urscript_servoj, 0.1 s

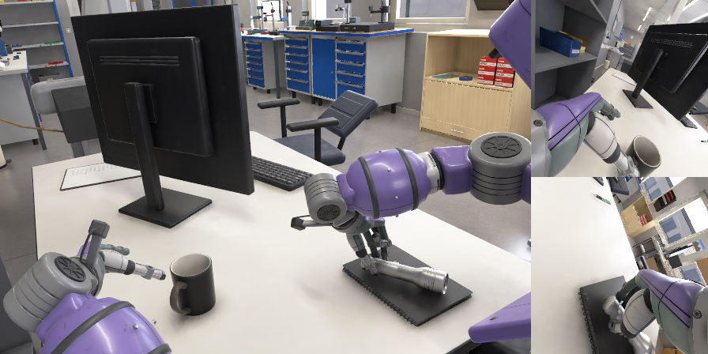R joints 132 -8 -108 55 83 -116 109, 555 -14 36, -37 -21 -90, 50 -87 0, 23, tips 16 26 124, 24 64 125, 6 64 125, -10 43 56. L joints 83 48 7 67 76 -77 24, 646 436 158, 30 -77 -57, -93 -37 0, 92, tips 15 7 124, 21 -98 127, 4 -101 125, -12 -101 122. Torso joints 259. Camera 17 505 545, 82 -42 -38, -48 -88 -7
servoj([2.3098, -0.1348, -1.8772, 0.9673, 1.4485, -2.0267, 1.9020]) # right
rq_move(194) # right
set_thumb([0.016, 0.026, 0.124]) # right
set_index([0.024, 0.064, 0.125]) # right
set_middle([0.006, 0.064, 0.125]) # right
set_ring([-0.010, 0.043, 0.056]) # right
servoj([1.4404, 0.8453, 0.1207, 1.1626, 1.3328, -1.3436, 0.4257]) # left
rq_move(11) # left
set_thumb([0.015, 0.007, 0.124]) # left
set_index([0.021, -0.098, 0.127]) # left
set_middle([0.004, -0.101, 0.125]) # left
set_ring([-0.012, -0.101, 0.122]) # left
set_torso([0.259])

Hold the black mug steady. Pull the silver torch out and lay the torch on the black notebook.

servoj([2.3158, -0.1339, -1.8850, 0.9735, 1.4575, -2.0206, 1.9062]) # right
rq_move(229) # right
set_thumb([0.017, 0.029, 0.124]) # right
set_index([0.023, 0.063, 0.125]) # right
set_middle([0.006, 0.063, 0.124]) # right
set_ring([-0.010, 0.042, 0.056]) # right
servoj([1.4389, 0.8448, 0.1210, 1.1627, 1.3327, -1.3429, 0.4251]) # left
rq_move(10) # left
set_index([0.021, -0.101, 0.126]) # left
